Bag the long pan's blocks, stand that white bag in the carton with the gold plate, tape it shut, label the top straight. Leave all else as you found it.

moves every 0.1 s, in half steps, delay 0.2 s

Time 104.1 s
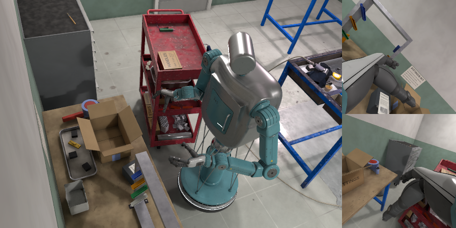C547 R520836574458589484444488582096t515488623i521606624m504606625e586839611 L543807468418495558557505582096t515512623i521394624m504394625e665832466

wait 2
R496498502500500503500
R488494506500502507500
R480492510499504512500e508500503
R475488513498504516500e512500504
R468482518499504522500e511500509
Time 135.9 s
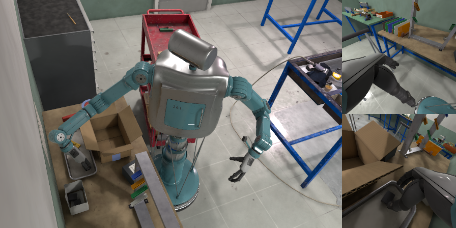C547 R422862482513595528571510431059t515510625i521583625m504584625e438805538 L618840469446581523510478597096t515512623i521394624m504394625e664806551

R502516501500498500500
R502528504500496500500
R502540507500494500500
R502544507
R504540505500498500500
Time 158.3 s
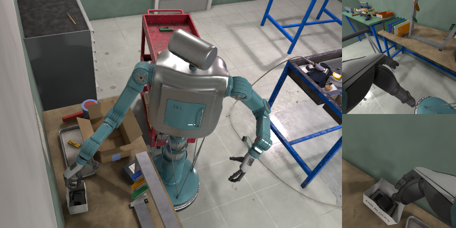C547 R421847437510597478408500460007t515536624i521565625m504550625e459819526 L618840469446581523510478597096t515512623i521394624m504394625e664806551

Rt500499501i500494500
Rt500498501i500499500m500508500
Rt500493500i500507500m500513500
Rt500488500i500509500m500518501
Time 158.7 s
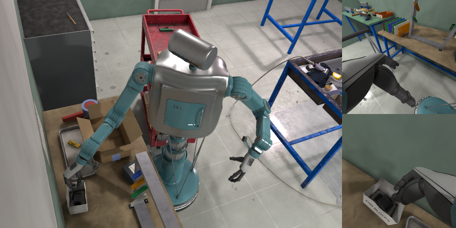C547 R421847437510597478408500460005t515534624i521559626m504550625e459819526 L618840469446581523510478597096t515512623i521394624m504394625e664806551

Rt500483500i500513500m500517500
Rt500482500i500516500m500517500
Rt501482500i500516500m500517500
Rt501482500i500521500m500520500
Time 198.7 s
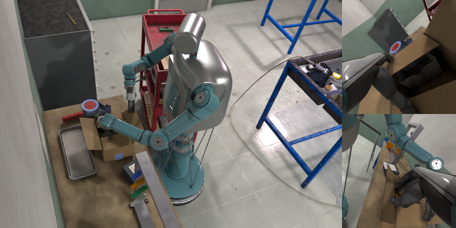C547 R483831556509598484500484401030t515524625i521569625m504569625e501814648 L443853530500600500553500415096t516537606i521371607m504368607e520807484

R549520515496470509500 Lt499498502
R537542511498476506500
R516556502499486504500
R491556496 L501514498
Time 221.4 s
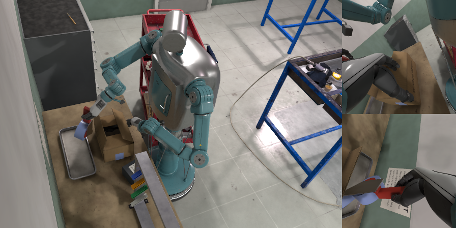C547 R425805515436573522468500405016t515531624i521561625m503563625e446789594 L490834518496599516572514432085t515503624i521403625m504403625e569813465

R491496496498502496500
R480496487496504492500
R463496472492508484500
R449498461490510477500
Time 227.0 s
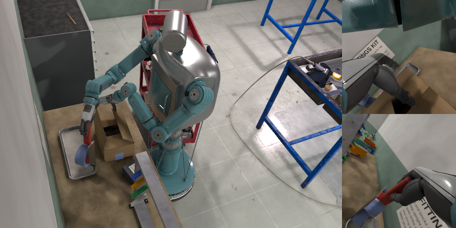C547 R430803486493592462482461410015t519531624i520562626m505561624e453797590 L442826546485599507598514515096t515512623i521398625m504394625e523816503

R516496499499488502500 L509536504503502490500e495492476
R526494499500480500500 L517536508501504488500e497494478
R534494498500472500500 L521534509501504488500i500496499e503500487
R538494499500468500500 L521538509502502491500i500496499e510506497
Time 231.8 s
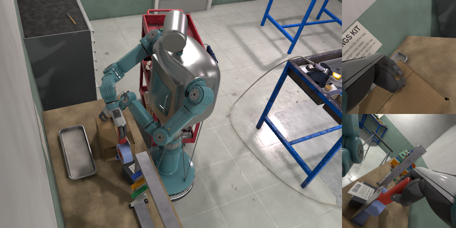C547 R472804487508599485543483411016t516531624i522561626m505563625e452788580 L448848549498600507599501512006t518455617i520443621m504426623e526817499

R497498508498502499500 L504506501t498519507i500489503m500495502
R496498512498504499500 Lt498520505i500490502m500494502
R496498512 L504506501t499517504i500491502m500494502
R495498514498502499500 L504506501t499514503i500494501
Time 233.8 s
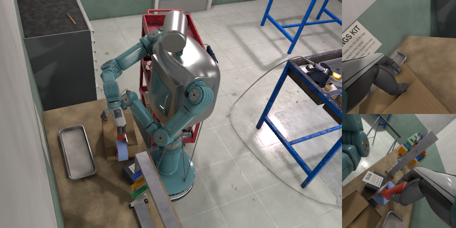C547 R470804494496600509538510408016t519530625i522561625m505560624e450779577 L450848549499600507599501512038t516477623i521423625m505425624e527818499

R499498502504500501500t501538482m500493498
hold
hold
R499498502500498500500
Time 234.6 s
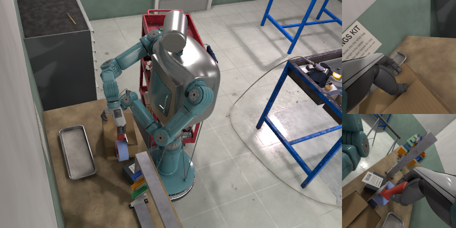C547 R470804493497600507539507408016t518530625i522560625m505560624e449778577 L451848550499600507599501512038t516477624i521423625m505425624e527818499

R500498493480498490500 L494508495498496499500
R500498493483498492500t504537482i498475488m500490495 L488508493498494499500
R501498496488498496500 L483508492500494500500
R500496497492500497500m500487494 L480508490500492500500e490492500
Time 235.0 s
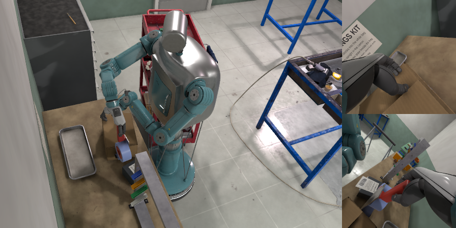C547 R470804491503600493540493409016t513531624i522561625m505563626e448781582 L450848549499600507599500513041t516480624i521423625m504425624e526818500

L479508489500492500500e484488495
R498498499 L476508489500492500500e482486494
L476508489500492500500e484488495
L479508491499492502500e485488496
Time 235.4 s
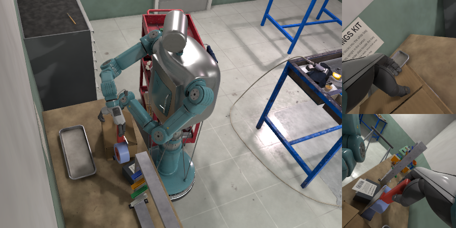C547 R471804491505599489540488409016t513532624i518562625m504563625e448784583 L445848548499600507598500519047t515487624i521423625m504426624e523815500

L482508491499494502500e486488495
L488508493500496500500e491492496
Rt507535483i501474488 Le497498498
L497508498
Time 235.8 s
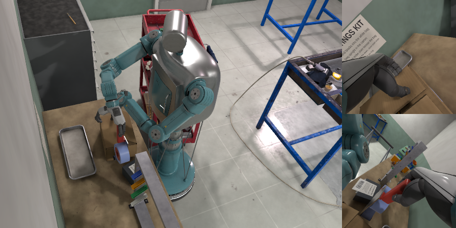C547 R471804491505599489540488409016t513532624i518562625m504563625e448783583 L442848547499600507597500523048t515488624i521423625m504426624e520813499

hold
hold
L497500498499500504500t500499501i500496501m500493502e499496492
Rt507535483i496473487 L497488498498500509500t500510501i500486502m500483502e493490480
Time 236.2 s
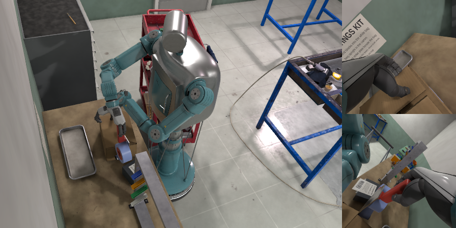C547 R471804491505599489540488409016t514532624i523561625m505564625e448784583 L442848547499600507597499523048t515488624i521423625m504426624e519813499

L495474496497500513500t500521499i500476500m500475501e491488478
L495464496496500515500t500522498i500477498m500476500e495492484
L491460496497500518500t501520496m500484499e496494489
L488460496495500519500t501514496e497494490
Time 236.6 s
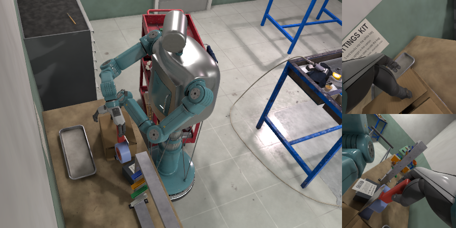C547 R470804491505599489540488409016t514532624i522561625m505563625e448784583 L441844546492600505597506523082t515500625i521403627m504405626e518811496

L485460496495500519500
L487460497495500519500t500506498
L491460496495500516500
L497460498496502515500t500501499
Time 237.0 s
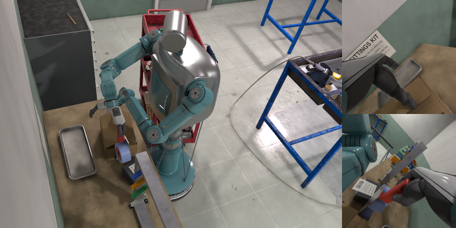C547 R470804491505599489540488409016t514532624i522562626m505563625e448783583 L438836545479598502595520523096t516517621i521396625m504394625e517810494

L503460500499502512500t500499500
L509462502498500509500t500495502
L515472504499500502500t500494502
L521488509501502496500
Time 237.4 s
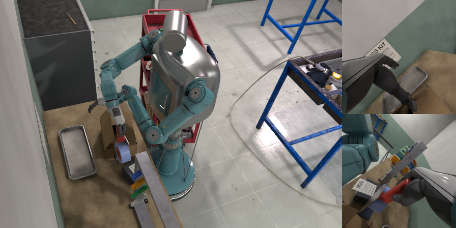C547 R470804491505599489540488409016t514532624i522562626m505563625e448783583 L437827544470595501593530522096t516518621i521396625m504394625e517809492

L527498511502502491500e500500500
Rt508535483i498473487m500487494 L528504509502500491500e500502500
L527506508502500491500t499500500
L527508511501502488500
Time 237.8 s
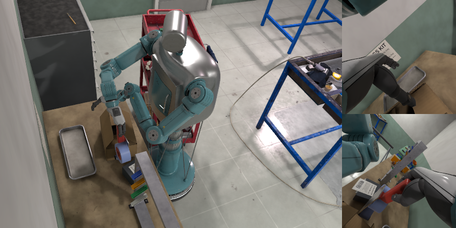C547 R470804491505599489540488409016t515532624i522562626m505563625e448783583 L442824546473596501594526521096t516512623i521396625m504394625e517809492

L526506509501502488500
L524506508502500491500
L516504505502500494500
hold
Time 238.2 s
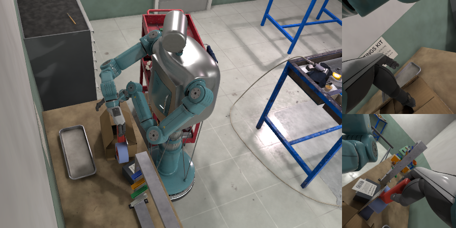C547 R470804491505599489540488409015t518531624i521562626m505561625e448784583 L448826548480598503596519521096t515512623i521396625m504394625e517810493

Rt503536483i499473488
hold
hold
hold
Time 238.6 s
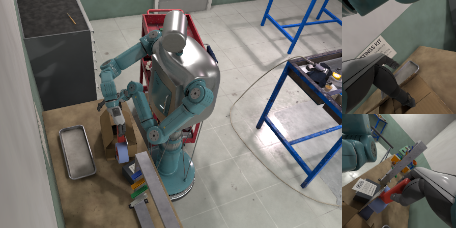C547 R470804491505599489540488409015t518532624i521562626m505561625e448784583 L449826548482598503596517521096t515512623i521396625m504394625e518810494

hold
hold
hold
Rt502535483i499473487
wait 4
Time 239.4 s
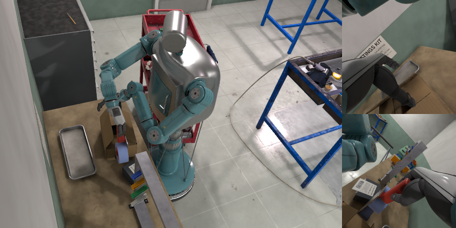C547 R470804491505599489540488409015t517532624i520562626m504561625e448784583 L449826548482598503596517521096t515512623i521396625m504394625e518810494

hold
hold
hold
Rt502535484
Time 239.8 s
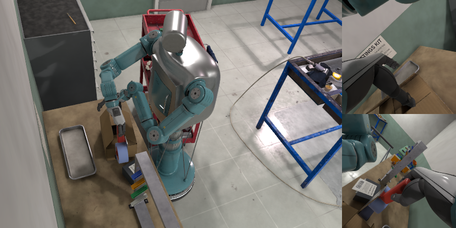C547 R470804491505599489540488409015t517532624i519562626m504561625e448784583 L449826548482598503596517521096t515512623i521396625m504394625e518810494

hold
hold
hold
hold
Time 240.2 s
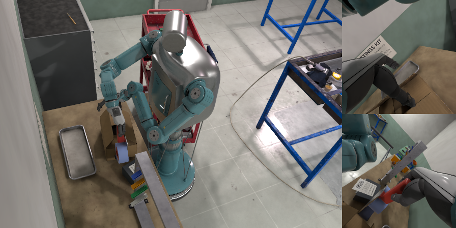C547 R470804491505599489540488409015t516532624i519562626m504562625e448784583 L449826548482598503596517521096t515512623i521396625m504394625e518810494

hold
Rt501535484
hold
hold
hold
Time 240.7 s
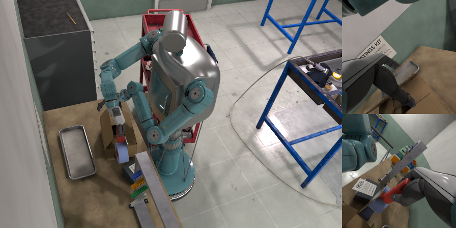C547 R470804491505599489540488409015t515532624i519562626m504562625e448784583 L449826548482598503596517521096t515512623i521396625m504394625e518810494

hold
hold
hold
hold
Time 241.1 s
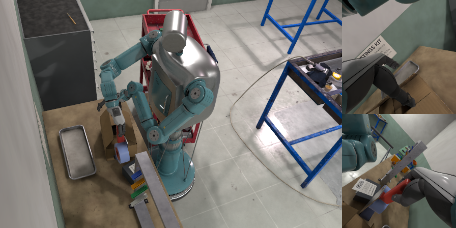C547 R470804491505599489540488409016t514532624i519562625m504563625e448784583 L449826548482598503596517521096t515512623i521396625m504394625e518810494

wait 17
Rt505535484
hold
hold
hold
hold
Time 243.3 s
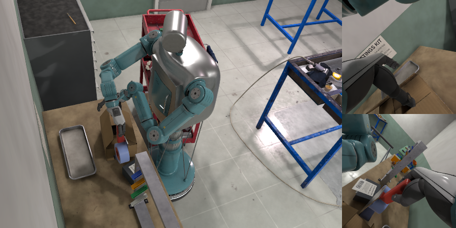C547 R470804491505599489540488409016t514532624i519562625m504563625e448784583 L449826548482598503596517521096t515512623i521396625m504394625e518810494

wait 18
L503506502500504500500t500489502i500504501m500505500
L509512504500508500500t500484502i500510501m500510500
L516520505500512497500t500483501i500510500m500512500
L521526506501514496500t500488500i500507499m500512500
L521528506502514494500t500488500i500508499m500512500
L516524505500514493500t500493500i500511500m500512500
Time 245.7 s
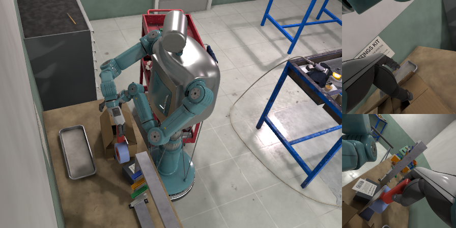C547 R470804491505599489540488409016t514532624i519562625m504563625e448784583 L451829549482598504597517516078t515498625i521406626m504403625e520811492

L512518504500508490500t500494500i500511500m500510500
L508514503500502490500t501491499i500502500m500501500
L506514502500502490500t501493500m500497500
L504512501502502491500t501492500i500501500m500499500
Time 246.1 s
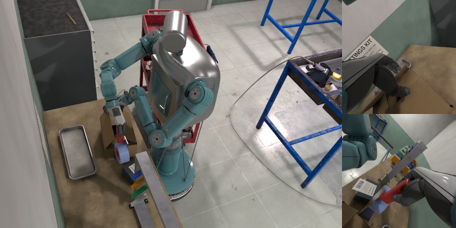C547 R470804491505599489540488409016t514532624i519562625m504563625e448784583 L455834550489599506599510507053t515486624i521418626m504418625e522813490

L502512501502500491500t500495500m500502500
L502512501500500493500i500504500m500503500
R503498500497504500500 L502512501499500494500t500497500i500504500m500503500
R506496499500508500500 L502514501499500494500t500497500i500504500m500503500
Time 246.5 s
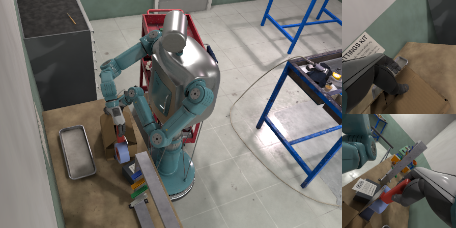C547 R470804491505599489540488409016t514532624i519562625m504563625e448784583 L456836551495600507600504506046t515479624i521417626m504417625e522813491

R509496502501514498500 L502514501t500497500m500503500e500496497
R509496502500516500500 L502514501500500497500t500496499i500504499m500503499
R507498500500514500500 L502514501t500496499m500503499
R506496499500510500500 L502518501t500498500i500502500m500502500
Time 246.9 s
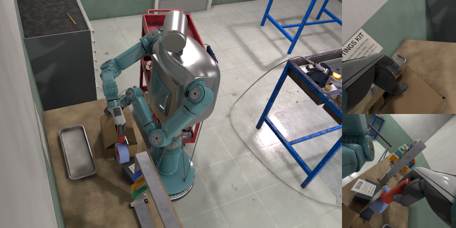C547 R471804491505599489534488407016t514532624i519562625m504563625e448784584 L456839551499600507600501506039t515475624i521421625m504420625e522812491

R504496501500506500500 L503520500t500508501m500500501
L503526500t500510501i500499501
L501530498
Rt506534485m500487494 L501532498t500506500m500498500
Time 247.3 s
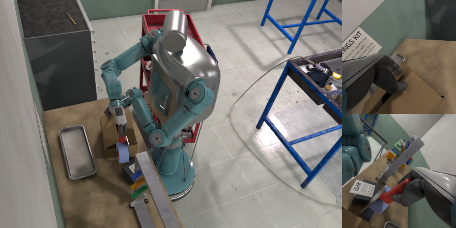C547 R473804491503599489527489404016t514532624i519562625m504563625e448784584 L457841551499600507600500506035t515474624i521424625m504423625e522813491

L501530498i500499500
L501526498
L501518498
hold
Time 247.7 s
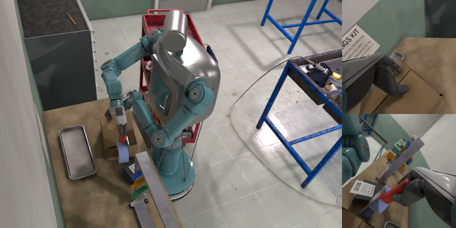C547 R473804491503599490527489404016t515531624i519562625m504562625e448784584 L457846551499600507600500506043t515481624i521423626m504424624e524814491

Lt500503501
hold
Rt504535484m501488494
R497498508498498499500
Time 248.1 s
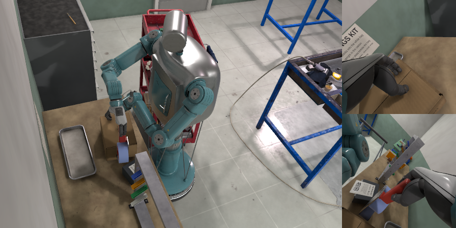C547 R473804491503599490527489404016t515531624i519562625m503562625e448784584 L457848551499600507600500506043t515481624i521423626m504424624e525815491

R496496515500496500500
R498496516503496502500 Lt500504500
R497496510508498503500
R498498506516500505500
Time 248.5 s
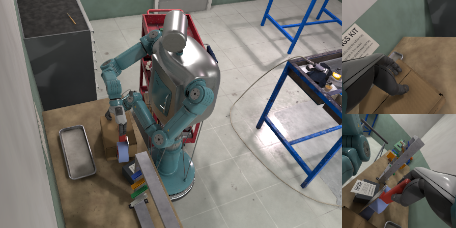C547 R472804492504599490528489405016t515531624i519562625m503562625e448785585 L457848551499600507600500506043t515481624i521423626m504424624e525815491

R500498500524500505500
R502498497527500508500
R500498497526500509500e504450462
R500498497520500507500t503537483i500475489m501490496
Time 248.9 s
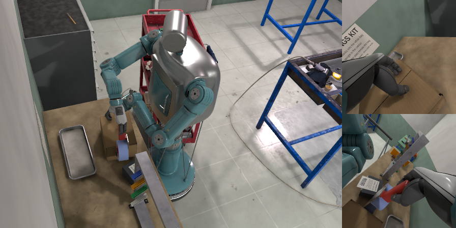C547 R472804494501600501529500404016t515531624i519561625m504561624e448780582 L457848551499600507600500506044t515482624i521423626m504424624e525815491

R498498499515500504500e502464481
hold
R499498504t503537483i497477490
hold
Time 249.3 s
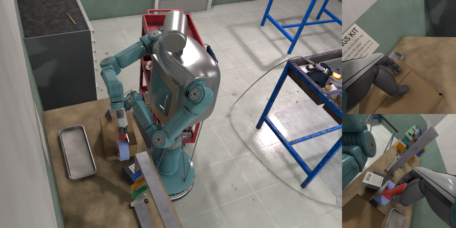C547 R472804494496599514529515405016t515530625i522560625m504561624e448772576 L457848551499600507600500506044t515482624i521422626m504423624e525815491

hold
R498496503506504502500t504536484i489482492m500486494 Li500499500
R498490503508508503500t505534485i489484493e498474493 Lt500503500i500498500m500497501
R499480502t506533486i491482492e494456491 Lt500505500i500497500m500496501
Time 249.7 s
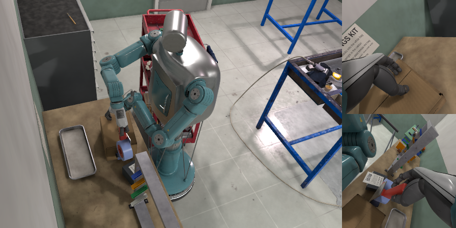C547 R472804494497599514529514405016t514530624i531558624m505565625e448772576 L457848551499600507600500506044t515482624i521422626m505423624e525815491

R499472502506504502500t508532487i496479491m501487495e492452497 Lm500495501
R498468503e495452494 Lt500505500
R499468504t509531487m500488495e497462498 Lt500505501m499494502
R497468510501500498500i494480491e494478505 Lt500505501
